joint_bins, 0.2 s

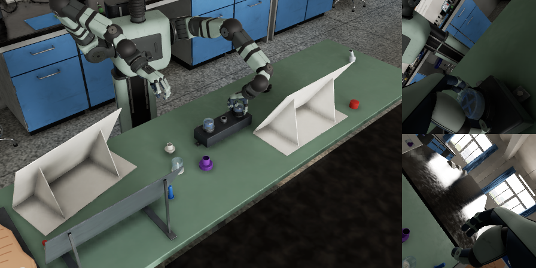R joints 161 25 30 112 18 0 -25, 555 -112 308, 31 12 -94, 88 35 33, 29, tips 12 18 104, 20 60 105, 5 60 105, -8 34 56. L joints 113 16 -5 60 -63 -86 -114, 481 263 73, 1 -4 -100, 93 36 0, 51, tips 13 -6 105, 19 -70 105, 5 -69 105, -9 -37 47. Torso joints 669. Base. Camera 1681 -562 1097, -69 37 -62, 47 88 0

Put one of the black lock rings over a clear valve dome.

128 128 128 128 128 128 128 92 128 128 128 128 128 128 128 128 128 128 128 128 129 128 125 129 130 130 132 160 127 142 129 128 121 128 128 122 129 128 128 128 128 128 128 128
